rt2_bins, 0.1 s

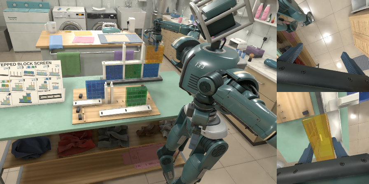R 49 -718 315, 0 1 -100, 3 -100 -1, 50. L 238 301 374, 0 0 -100, 57 82 0, 110. Base. Camera 588 738 855, -24 -81 -53, -97 24 7

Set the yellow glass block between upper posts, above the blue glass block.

0 128 125 128 128 128 128 163 128 128 128 128 128 128 0 128 128 128
